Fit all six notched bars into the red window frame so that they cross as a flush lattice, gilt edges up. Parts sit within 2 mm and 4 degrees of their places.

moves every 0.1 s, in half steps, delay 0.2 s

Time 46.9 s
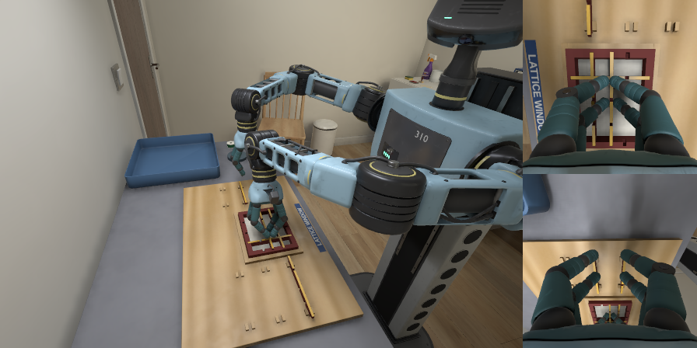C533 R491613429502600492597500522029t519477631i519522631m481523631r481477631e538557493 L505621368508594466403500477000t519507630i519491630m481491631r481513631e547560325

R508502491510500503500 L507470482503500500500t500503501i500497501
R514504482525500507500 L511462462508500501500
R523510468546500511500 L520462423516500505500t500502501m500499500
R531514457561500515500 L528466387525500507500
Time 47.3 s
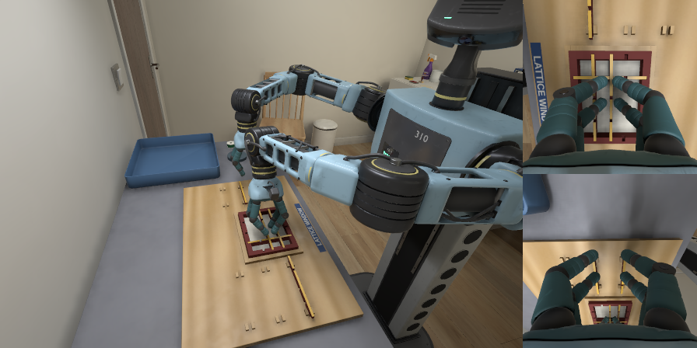C533 R491613429502600493597500522029t519477631i519523631m481523631r481477631e537556493 L505618367508594467403500478006t519511630i519489630m481488631r481513631e547558325

R531516457560500513500 L534474358530500507500e575496332
R525512464550498513500 L539480344535500507500e598504330
R516506478 L539484344535500507500e615512343
L539486354533500508500e620516366
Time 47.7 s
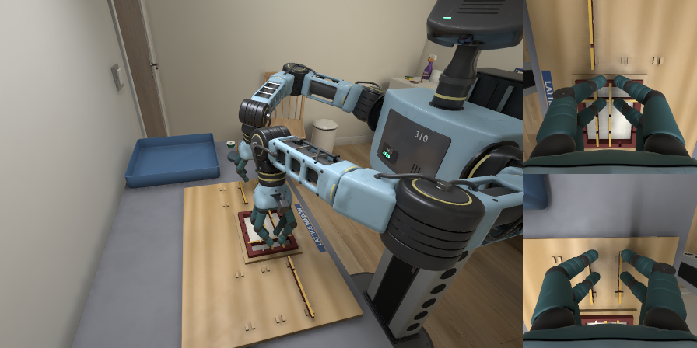C533 R495616423495597524597499522029t519477631i519523631m481523631r481477631e528553478 L509612349504598480403499478009t519513631i519488631m481487631r481513631e558556297

R504500499506500501500 L532490382526500505500e603512404
Re498496491 L524492415520500503500e575508437
L513496450511500502500e543506468
Le519504486
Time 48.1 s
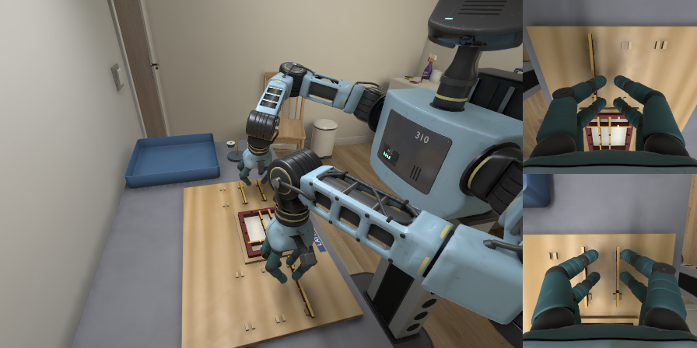C533 R497616421492594533597500523029t519477631i519523631m481523631r481477631e527552474 L514610327500600498403499478009t519513631i519488631m481487631r481513631e575558279

L504498492
hold
hold
hold
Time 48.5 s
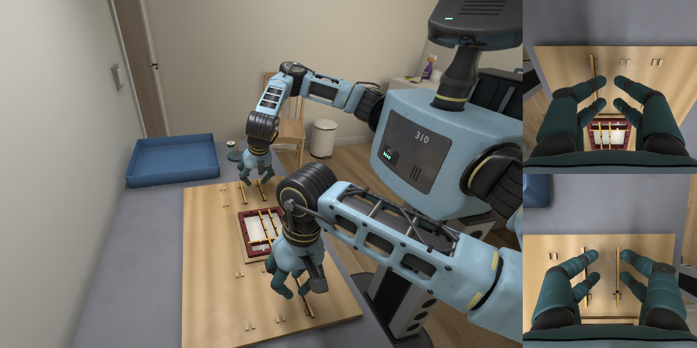C533 R496616421493594533597499523029t519477631i519523631m481523631r481477631e527551474 L515610323499600502403500478009t519513631i519488631m481487631r481513631e578559277

hold
L501500502
L500500503
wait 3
R511508502t500505500i500495500m500494500r500505500
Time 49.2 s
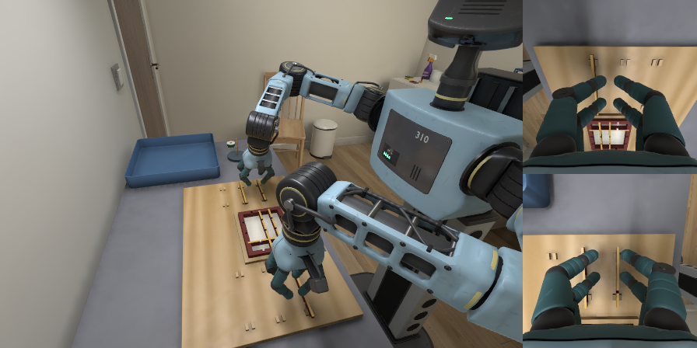C533 R496617421493594533597499523029t519477631i519523631m481523631r481477631e527551474 L515610323499600502403500478009t519513631i519488631m481487631r481513631e578559277

R518516504
R522522506t500505500i500495500m500494500r500505500
R519524506t500505500i500495500m500494500r500505500
R515522504t500505500i500495500m500494500r500505500
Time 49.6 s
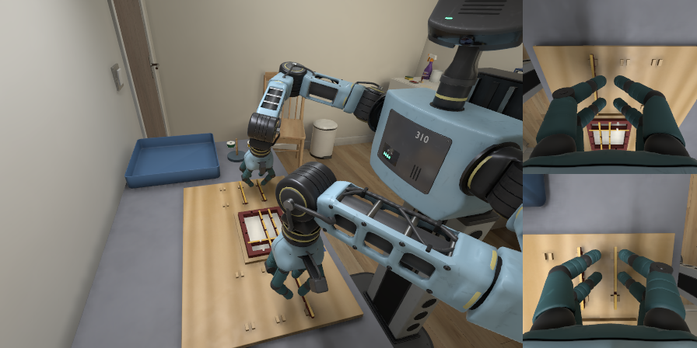C533 R498619422493594534597500523020t519482631i519518631m481518631r481481631e527552475 L515610323499600502403500478009t519513631i519488631m481487631r481513631e578559277

R508518501t500505500i500495500m500494500r500505500
Rt500505500i500495500m500494500r500505500
R503506500t500505500i500495500m500494500r500505500
Rt500505500i500495500m500494500r500505500
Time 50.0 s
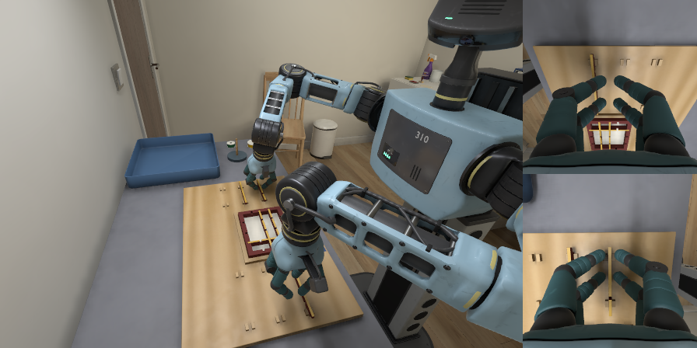C533 R500622422493594533597499523010t519487631i519513631m481512631r481486631e527553475 L515610323499600502403500478009t519513631i519488631m481487631r481513631e578559277

Rt500505500i500495500m500495500r500505500
Rt500505500i500494500m500499499r500501500
Rt500504498i500493497m500491496r500508496 L501500502
R501498502t500510494i500483490m500481489r500519490
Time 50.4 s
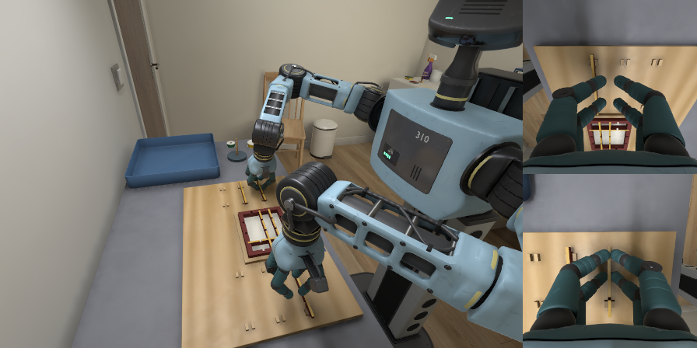C533 R500622422493594533597499523000t519494631i519508632m481508632r481490632e527554475 L515610323499600502403500478009t519513631i519488631m481487631r481513631e578559277

R501492502t500504497i500491495m500488495r500511495
R501486502t500500499i500498498m500494498r500505498
R503482500
R504474495498506501500i500498499
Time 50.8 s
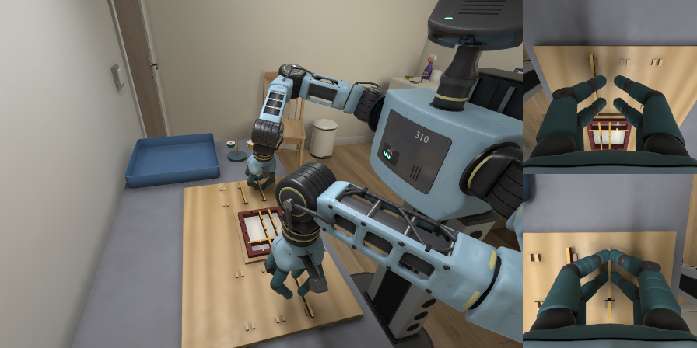C533 R500621422493594533597499523000t519494630i519506630m481508631r481491631e527553475 L515610323499600502403500478009t519513631i519488631m481487631r481513631e577559277

R505466486498514501500i500498499
R511462464500534500500
R517462443501556502500
R521470415500582500500i500497499
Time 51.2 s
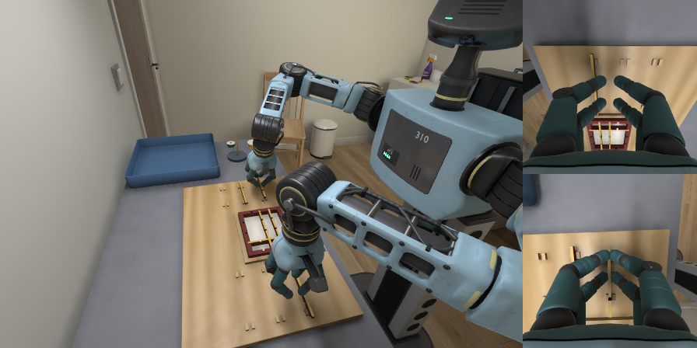C533 R500617420495594533599500516000t519493630i519507630m481508632r481490631e527552474 L515610323499600502403500478009t519513631i519488631m481487631r481513631e577559277

R527480395500600500500
R530488383500610500500
R532496379500614500500
R530498376500616500500e494510405
